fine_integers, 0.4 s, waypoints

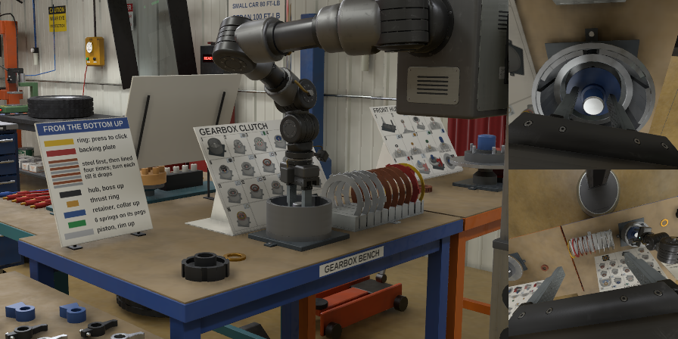R 356 -149 1355, 0 0 -100, 0 100 0, 110. L 440 127 888, 0 0 -100, -97 26 0, 52. Camera -720 1420 1268, 71 -69 -16, -70 -71 0
35626,-14948,135513,2,-31404,-9,11000,43991,12742,88774,19091,-24940,35,5227

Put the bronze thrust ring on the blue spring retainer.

35587,-14952,135552,21,-31408,-11,11000,43795,14917,94042,19104,-24951,46,6223
